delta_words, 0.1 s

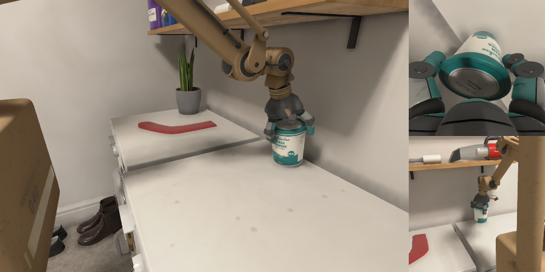R 253 250 656, 31 94 15, -81 17 57, 101, tips 0 -66 120, 49 28 120, -52 30 120. Camera 1218, -1 38 93, 100 2 0

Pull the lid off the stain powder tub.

R left 1 up 2 tipaway 0 close 15t500512502i483491497m519489499
